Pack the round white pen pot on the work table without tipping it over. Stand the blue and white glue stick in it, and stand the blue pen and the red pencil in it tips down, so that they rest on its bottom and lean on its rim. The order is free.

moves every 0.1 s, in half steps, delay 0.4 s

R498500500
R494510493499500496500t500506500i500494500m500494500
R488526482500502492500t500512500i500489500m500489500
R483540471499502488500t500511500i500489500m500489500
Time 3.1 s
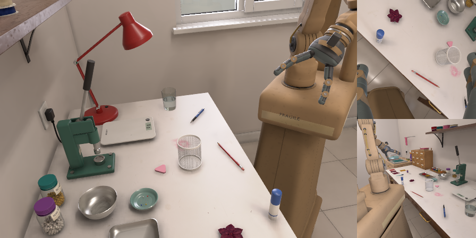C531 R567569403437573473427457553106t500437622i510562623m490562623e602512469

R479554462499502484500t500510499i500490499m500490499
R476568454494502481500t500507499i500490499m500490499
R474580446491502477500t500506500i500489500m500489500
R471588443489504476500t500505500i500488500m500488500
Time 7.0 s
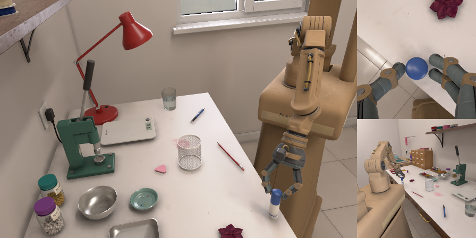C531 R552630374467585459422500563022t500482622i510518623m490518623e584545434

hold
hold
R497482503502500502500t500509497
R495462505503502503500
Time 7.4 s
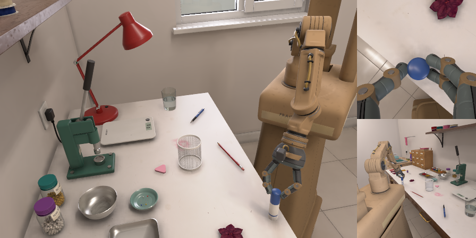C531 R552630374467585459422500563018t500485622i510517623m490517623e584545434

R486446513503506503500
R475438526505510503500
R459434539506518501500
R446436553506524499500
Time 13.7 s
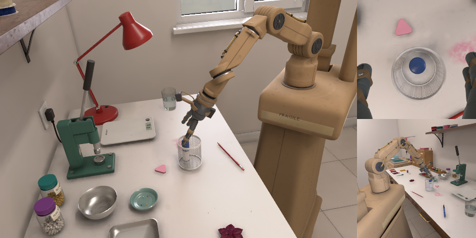C531 R495620433451587504508500600106t500439623i510562624m490562624e560540455

R514502564495534487500t500511499i500490499m500490499
R517506578493542485500t500508499i500490499m500490499
R517508588492548483500t500506500i500490498m500490498
R518510594490552484500t500505500i500488494m500488494
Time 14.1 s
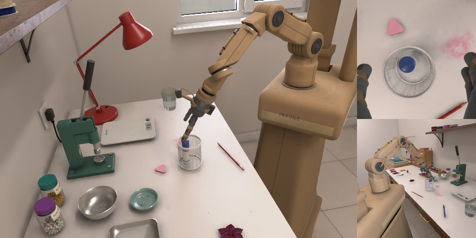C531 R496619438454589507517501599100t500443623i510557624m490557624e560539457

R518512594490556484500t500505499i500487489m500487489
R520514592488556484500t500506496i500488488m500488488
R518514590489556486500t500507493i500490491m500490491
R517514588489556488500t500509490i500490496m500490496
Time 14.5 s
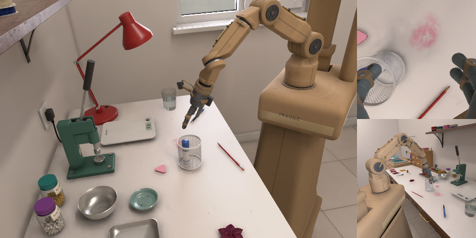C531 R500620456468594514548503588077t500453622i510544622m490544622e558536464

R519516586490556490500t500511489i500491498m500490498
R518518584488556492500t500509492i500494499m500494499
R516520583488556492500t500507496i500496500m500496500
R516520583489556494500t500505499m500498500
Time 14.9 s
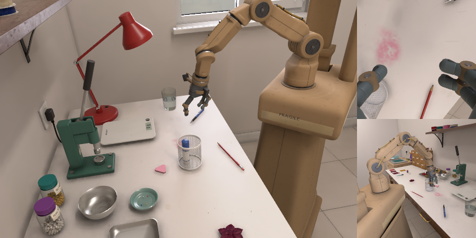C531 R505623476485598514580504560053t500461618i510528610m490528610e556535474

R517522580487556495500t500505500i500498500
R517524580487554497500t500506500i500500499
R517528578487554499500t500507499i500498499m500498499
R516530574490552500500t500502500i500499500m500499500
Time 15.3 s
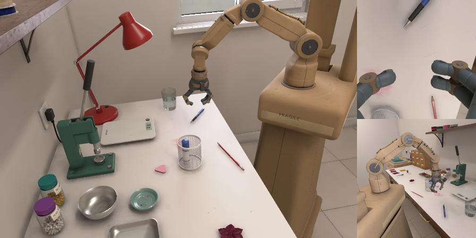C531 R509627495496600508598502520035t500472608i510521609m490521609e553537485

R513532569490548500500m500499500
R510536557492542502500t500501499i500497499m500497499
R510538545495534503500t500501500i500501500m500501500
R506536527497522503500i500501500
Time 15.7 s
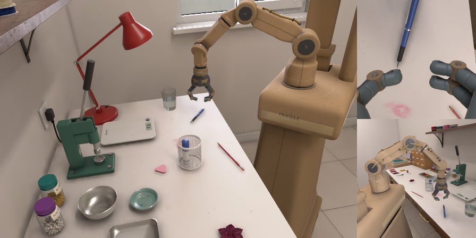C531 R513633512499600498598501479026t500479608i510520609m490519609e553542498

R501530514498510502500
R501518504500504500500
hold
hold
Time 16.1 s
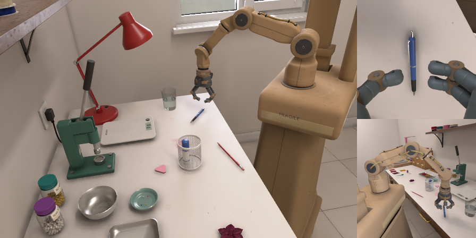C531 R516641524496600492587500452025t500480608i510519608m490518609e554549508

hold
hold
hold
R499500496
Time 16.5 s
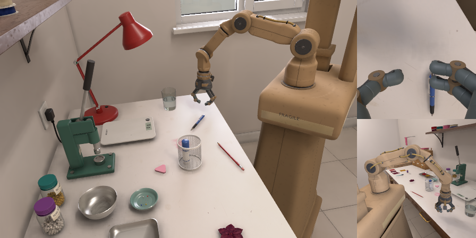C531 R516644525496600492586500449026t500480608i510520609m490520609e553552510

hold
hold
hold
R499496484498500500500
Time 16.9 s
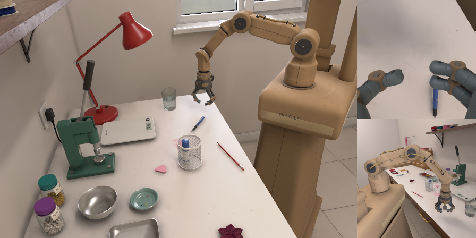C531 R516644525496600492586500449026t500480608i510520609m490520609e553552510

R497492468497498503500
R498490453495498503500
R499490447493498504500
R498496445493496504500
R498500451495496503500
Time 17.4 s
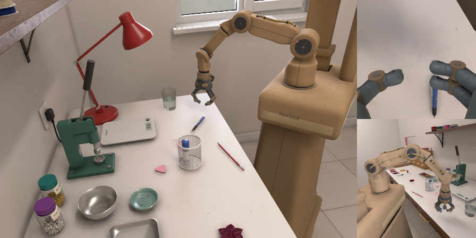C531 R516644524495600491586500449026t500480608i510520609m490520609e553552509

R498508464497498503500
R499512476
R497510488
hold
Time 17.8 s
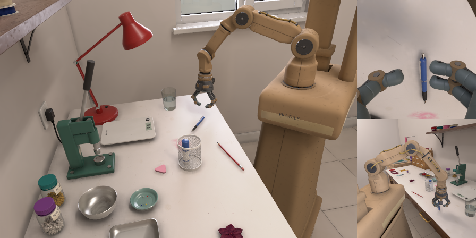C531 R516642513493599487587500451026t500480608i510520609m490520609e553547505

R500500498
hold
R500502498t500502500i500498500m500498500
R500516498498498500500i500499500m500499500
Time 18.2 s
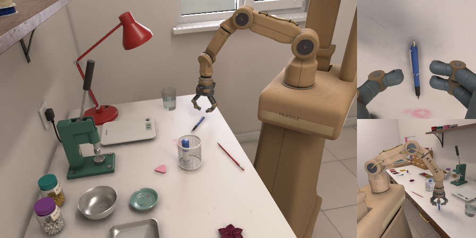C531 R515644507492599486587500452026t500480608i510520609m490520609e552547503

R500532498t500505498i500496499m500496499
R497538497t500501500i500499500m500499500
R497536495t500503499i500497499m500496499
R497530495t500499501i500500501m500500501
R499520496t500501500i500498500m500498500
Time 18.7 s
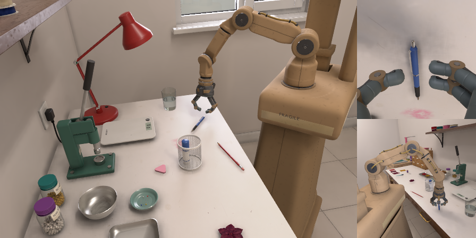C531 R515645507491598485588500452024t500481608i510519609m490519609e552548503

R500510498t500498501i500501501m500501501
hold
R498502498
Rt500503500i500499502m500497500
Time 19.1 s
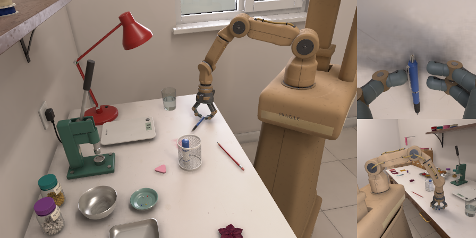C531 R515653507492598484588500452019t500483607i510516608m490516608e550555504

Rt500505500i500497501m500495500
Rt500505500m500495500
Rt500504500i500496501m500495500
Rt500503500m500495500
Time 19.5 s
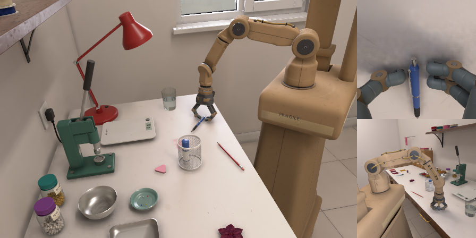C531 R515654506492598484588500452020t500482608i510516608m490517609e549556503

Rt500503500i500497501m500495500
Rt500499499i500501501m500500499
Rt500503497i500498499m500497497
Rt500507495i500495498m500494496
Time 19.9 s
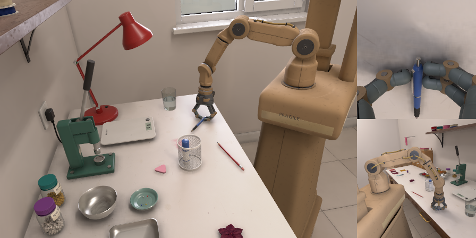C531 R515654506492598484588500452011t500487608i510513608m490511609e549556503

Rt500510494i500492497m500491495
Rm500492496
Rt500508496i500492497m500491496
Rt500507497m500492497
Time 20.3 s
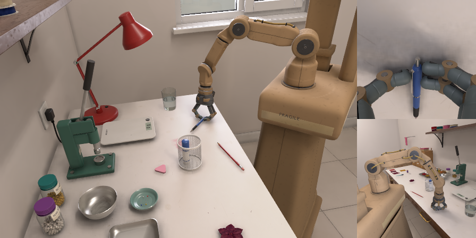C531 R515654506492598484588500452009t500488607i510512607m490510608e549556503

Rt500508496m500491496
hold
R500498498t500509496i500492497m500491495
R500482498500498500500
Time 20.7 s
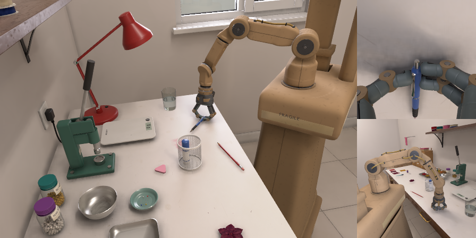C531 R515654506492598484588500452005t500490606i510510607m490508608e549556503

R500460498500494498500t500506498i500494498m500493497
R499442494502488500500t500506497i500494497
R497428484505482503500m500493496
R494420471510468508500t500508495i500493495m500492495
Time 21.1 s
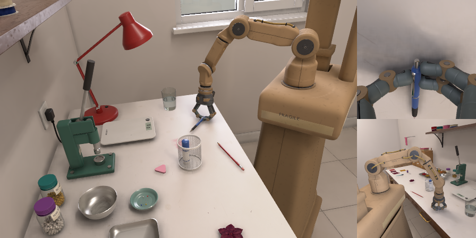C531 R515653506492598484588500453005t500490607i510510608m490508609e549555503

R493418460515456513500t500509495i500492495m500491495
R492426455516450517500i500491494m500491494
R489438451516448519500
R489448449519448520500
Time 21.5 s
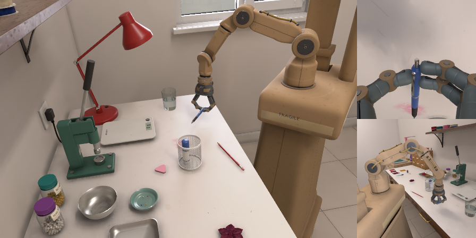C531 R514640504491599486593503463005t500490607i510510609m490508609e552546501

R489452449519450520500
R489458449517450521500
R487462450515450523500
R487464450515450523500
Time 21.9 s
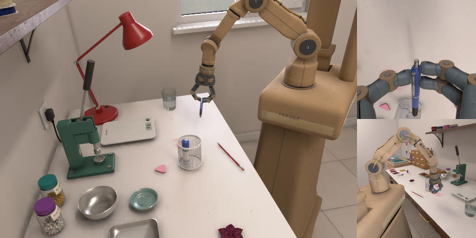C531 R512624495482598495598518501004t500490607i510509608m490508609e558532492

R489466447518450525500
R488470445518450525500
R486470444516450525500
R486472444516452527500
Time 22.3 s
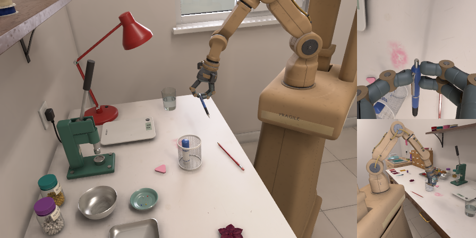C531 R510615484466594498586532540004t500490607i510509608m490508609e565524485

R488474443515452530500
R487476439515452530500
R486478436515452530500
R484478436515454532500
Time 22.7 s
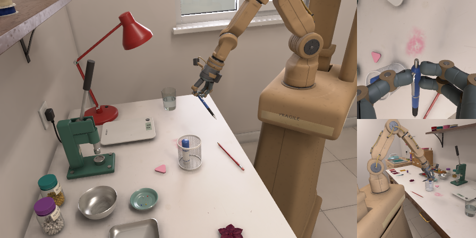C531 R507608472450587494557538573004t500490607i510509608m490508609e570520480

R484480438515456533500
R484482438516456535500
R484484436516456535500
R484486436514456536500
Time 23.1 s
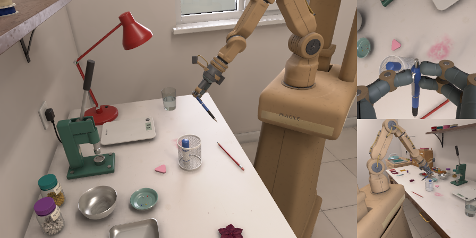C531 R504602459436575483518536591004t500490607i510509608m490508609e573519477

R482488436512458538500
R483490440512462538500
R484492444510466537500
R485498452509472531500
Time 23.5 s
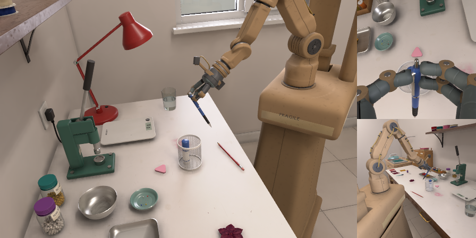C531 R500598445426559469479523595004t500490607i510509608m490508609e572520473

R488502462506478527500
R492506471505484521500
R494508481503490514500t500505498i500493495m500493496
R496506491502494508500
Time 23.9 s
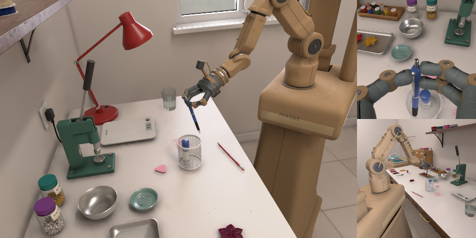C531 R497595432422542452450505586004t500490607i510509608m490508609e566525469

R497502497
R498500500i500494496
hold
hold
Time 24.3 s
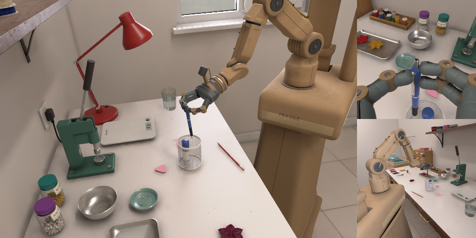C531 R495596426423533446441494580005t500490607i510509608m490508609e562530466

hold
hold
R498502502
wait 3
R498502500507500494500
R497508503515500486500
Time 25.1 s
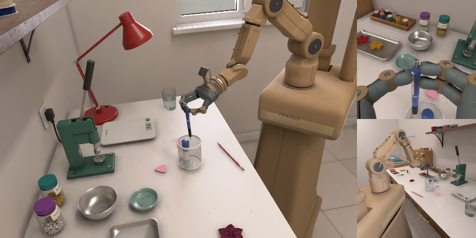C531 R495596426423532445441493580005t500490608i510509608m490508609e561531466

R499528504517500486500
R504552507516500488500
R506572511510500492500
R506582511
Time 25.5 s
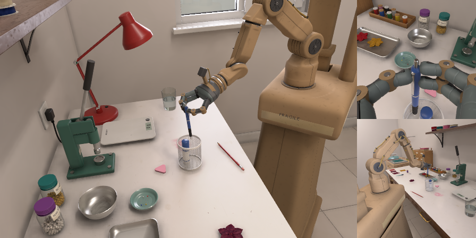C531 R495597426424536446440492580005t500490608i510509608m490508609e562530467

R508578510
R508568510
R506554509
R503538505
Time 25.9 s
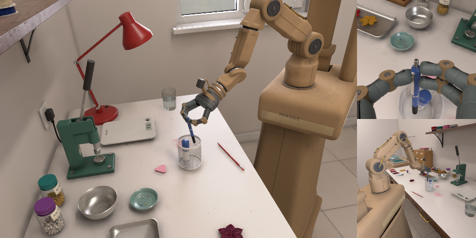C531 R496609428427547450440489579005t500490608i510509608m490508609e560533465

R503524503
R500514502t500504499i500495497m500495497
Rt500501500i500498499m500498499
Rt500499500i500501500m500501500
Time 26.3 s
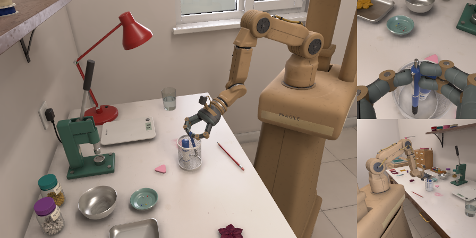C531 R498623430427547450440489579005t500490608i510509608m490508609e553544464

Rt500499500
Rt500498500i500502500m500502500
Rt500498500i500502500m500503500
R500500500t500494500i500506500m500507500
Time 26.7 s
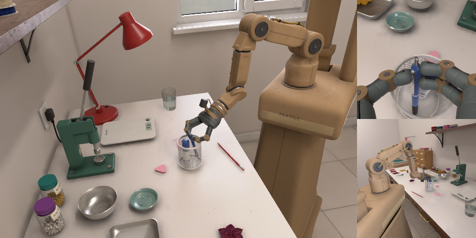C531 R498625431427547450440489579006t500489608i510510608m490508609e552547464

Rt500495500i500505501m500507500
hold
hold
hold
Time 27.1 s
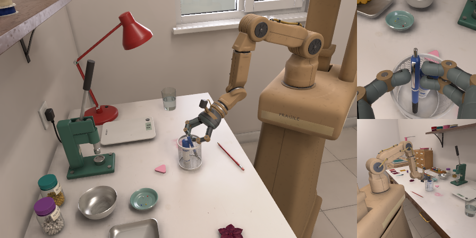C531 R498626431427547450440489579010t500487608i510512608m490511609e552547464

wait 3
R509488504505498497500t500497500i500503500m500503500
R520476508511496495500
R532476507521490493500i500503500
R538484504531486493500
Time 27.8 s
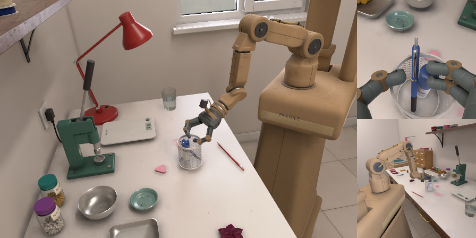C531 R498626431427547450440489579020t500482608i510516609m490517609e552547463

R543494501539480492500
R547502498545474488500
R546508496546470486500
R546512496546468486500
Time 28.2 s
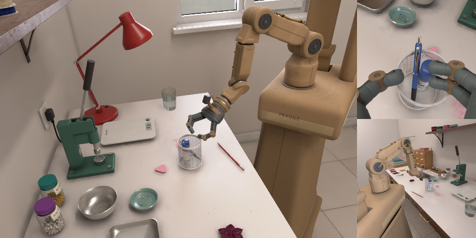C531 R503622432430553452436484575025t500480608i510519609m490519609e555540464

R544516495544464484500
R543520493541462483500
R541524493539462481500
R541528493539460481500
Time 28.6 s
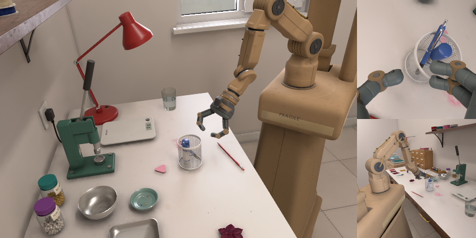C531 R513622432443572461422468555026t500479608i510520609m490520609e562531463

R541530493537458480500
R541532491534460476500
R541534491529462475500
R537536492525464476500
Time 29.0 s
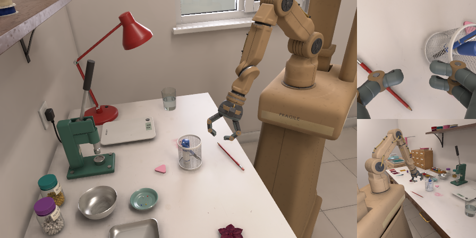C531 R523626431462588473408466520026t500479608i510520609m490520609e566529460

R529536494520468477500
R523534495514474481500
R516534497509482486500
R508530498506488490500
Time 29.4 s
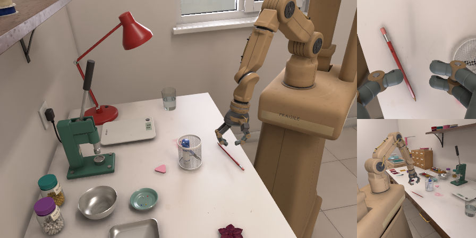C531 R532633429483598489403481484026t500479608i510520609m490520609e565534454

R504518499
hold
R498500502
hold
